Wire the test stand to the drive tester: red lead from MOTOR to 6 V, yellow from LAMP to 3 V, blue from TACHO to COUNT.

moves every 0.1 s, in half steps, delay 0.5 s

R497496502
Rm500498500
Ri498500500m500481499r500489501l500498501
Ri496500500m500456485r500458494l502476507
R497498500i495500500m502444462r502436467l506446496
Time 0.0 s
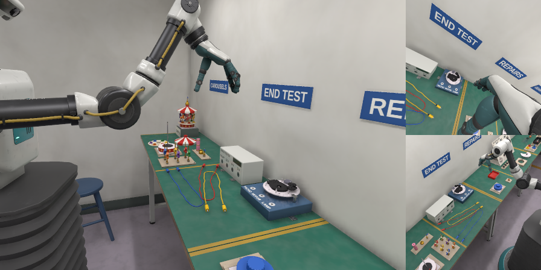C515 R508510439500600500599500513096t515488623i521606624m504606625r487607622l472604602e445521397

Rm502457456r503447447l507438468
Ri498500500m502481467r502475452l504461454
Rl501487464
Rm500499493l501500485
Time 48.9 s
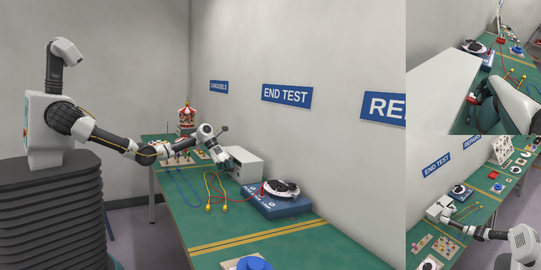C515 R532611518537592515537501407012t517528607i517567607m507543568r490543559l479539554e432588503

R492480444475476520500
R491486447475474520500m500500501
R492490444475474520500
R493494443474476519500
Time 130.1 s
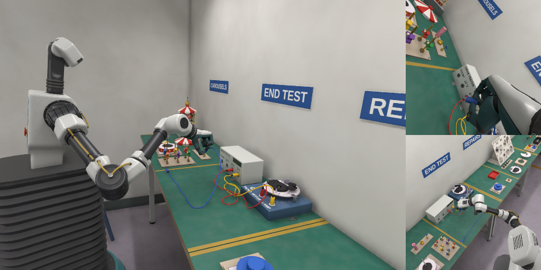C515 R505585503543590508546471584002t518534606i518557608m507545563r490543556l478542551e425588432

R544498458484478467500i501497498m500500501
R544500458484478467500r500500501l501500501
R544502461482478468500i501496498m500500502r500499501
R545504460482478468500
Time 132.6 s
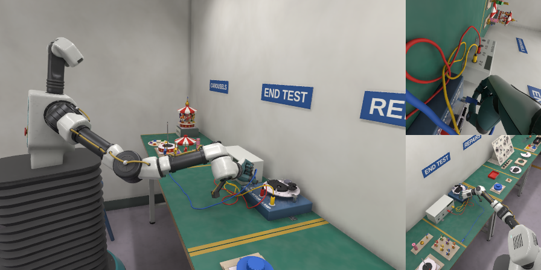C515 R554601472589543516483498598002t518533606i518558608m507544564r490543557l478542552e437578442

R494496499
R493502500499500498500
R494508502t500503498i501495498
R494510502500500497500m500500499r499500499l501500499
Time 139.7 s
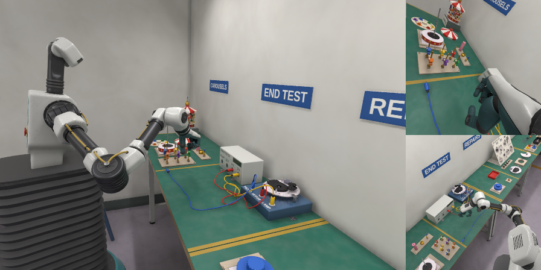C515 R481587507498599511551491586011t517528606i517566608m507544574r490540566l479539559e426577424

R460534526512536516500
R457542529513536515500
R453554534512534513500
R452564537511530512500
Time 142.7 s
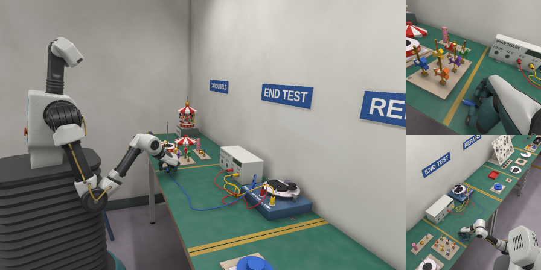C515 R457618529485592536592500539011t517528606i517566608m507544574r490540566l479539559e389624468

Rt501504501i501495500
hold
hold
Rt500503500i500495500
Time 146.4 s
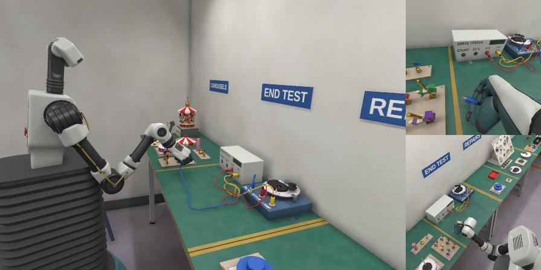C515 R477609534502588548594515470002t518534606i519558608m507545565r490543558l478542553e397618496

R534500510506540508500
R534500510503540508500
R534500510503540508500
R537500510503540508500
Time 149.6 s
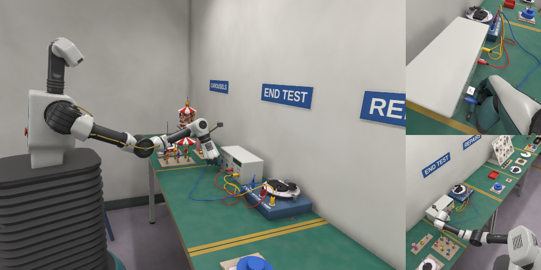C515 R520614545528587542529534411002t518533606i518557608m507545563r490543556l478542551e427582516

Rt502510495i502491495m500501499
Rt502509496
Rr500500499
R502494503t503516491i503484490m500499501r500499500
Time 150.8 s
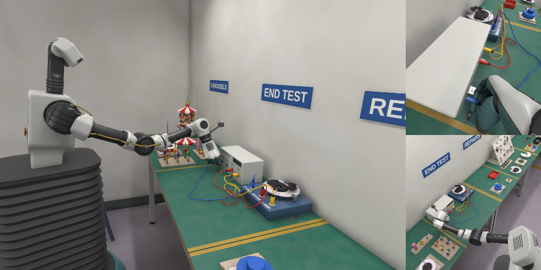C515 R521614546527587542529534411000t517535605i519557607m507544564r490542557l478542551e428580517

R498494501
R494494499
R494494499
hold
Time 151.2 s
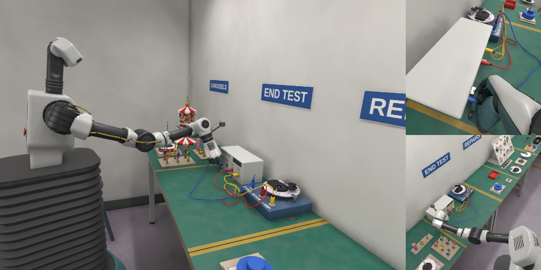C515 R523613547527587541529534410000t515537605i518559608m507545563r490543556l478542551e429576518

hold
hold
R496494501
hold
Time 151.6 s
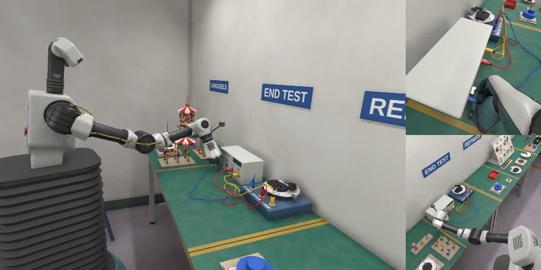C515 R522613547528586542529534411000t516537605i518559608m507545563r489543556l478542551e429578517

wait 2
Rt502514491i503484491
R498494501t499500500i500499500
Rt500498500i500502500
R498496501t500496500i499504500
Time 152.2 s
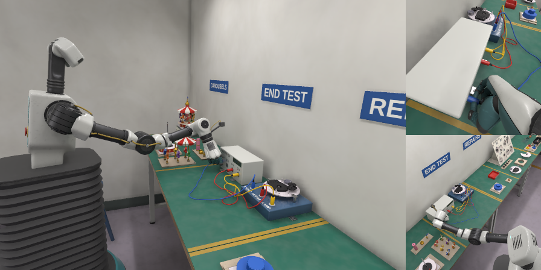C515 R522613547528586542529534411000t516537605i518559608m507545563r489543556l478542551e428578517

R496494498t501492500i499506499m500499503r500499502l500499502
R494486495t501492501i499506499m500499506r501497503l500499504
R487464485t501495501r500498506l500499503
R478442476t500494501i499505500m499500506r500499504l501499505
R469428471493490500500t499486504i498515505m499500505r500500503
R465426471488480501500t498482512i498520515m500499505r500500502l501499504
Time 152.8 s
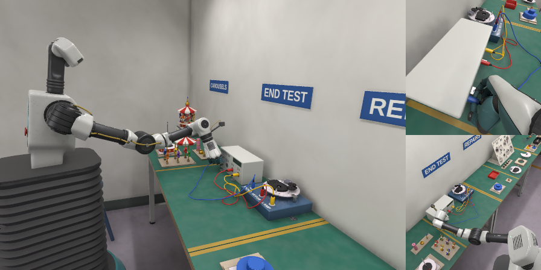C515 R522613547528586542530534411004t516535605i518562608m507545563r489543556l478542551e429578517

R468442479484470502500t498484513r500500502
R473460487481466501500t499491510r500500502
R477476492480464502500m500500501r500500502l500500501
R479480495478462501500r500500502
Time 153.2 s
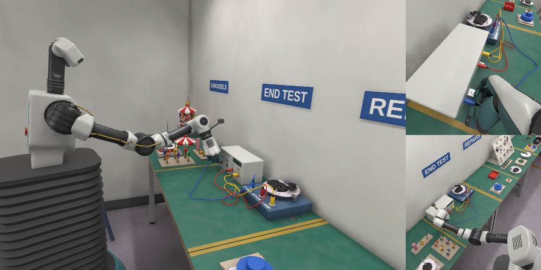C515 R521607545528586542530534411014t517527606i517568607m507544569r490540561l478540555e428580516

R478482496480462500500t500499501
R479484498481464501500
R479484498481464501500
R478486501480464502500
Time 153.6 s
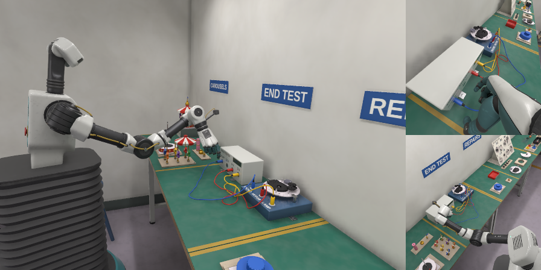C515 R515596540520590538545526415043t515508619i515588622m507543574r490540564l479539559e427583515

R477488499480464500500
R477488499480464500500
R477490499481462501500
R476490500480462502500t499500500
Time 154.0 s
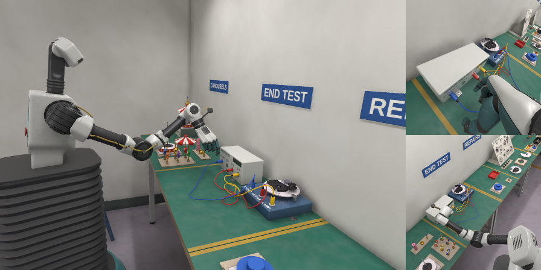C515 R510593539511595529566515426044t515506621i515588622m506543574r490540566l478539560e425585515

R473488500480464502500
R468486501481466501500
R459486498486474501500t501499500
R452484495490482500500
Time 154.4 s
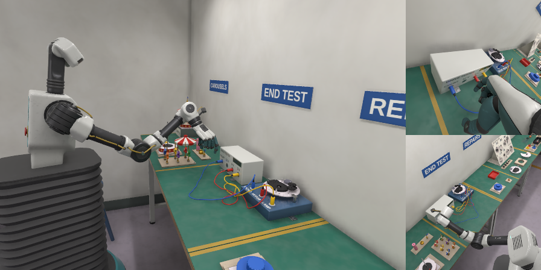C515 R506592538505598517582506443044t515506622i515588622m506543574r490540566l478539560e423588516

R463486497
Rt499500500
hold
hold
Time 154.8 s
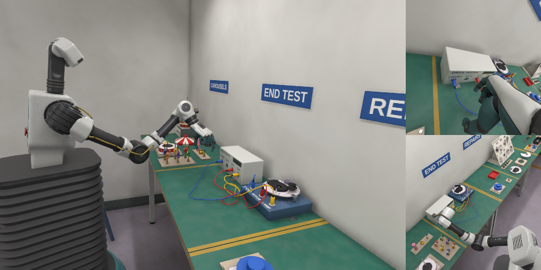C515 R501590537500600504594501465044t514506622i515588622m506543574r490540566l478539560e420590517

R497496500
hold
hold
hold
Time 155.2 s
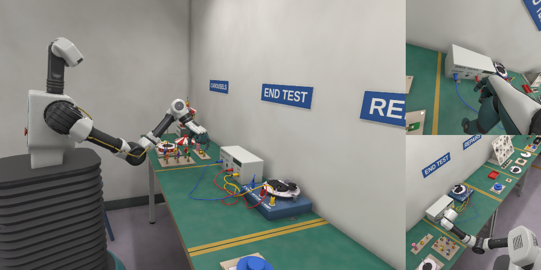C515 R495588536500600500596500473045t515505622i515588622m506543574r490540566l478539560e417592518

hold
hold
hold
hold
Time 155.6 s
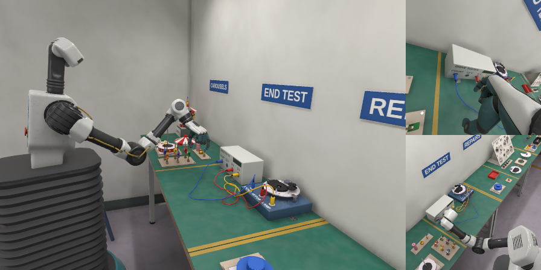C515 R495588536500600500596500472045t514506622i515588622m506543574r490540566l478539560e417592518

hold
hold
hold
hold
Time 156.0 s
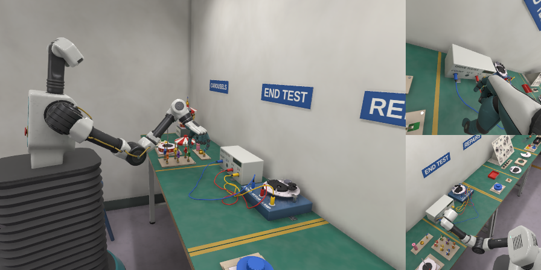C515 R495588536500600500596500472045t514506622i515588622m506543574r490540566l478539560e417592518

hold
hold
hold
hold
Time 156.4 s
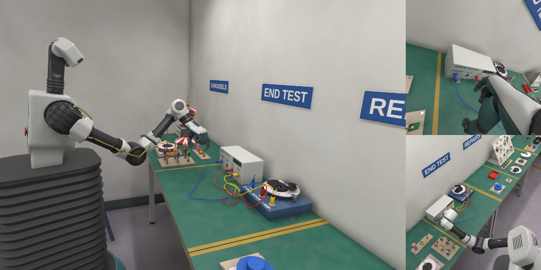C515 R495588536500600500596500472045t514506622i515588622m506543574r490540566l478539560e417592518

done
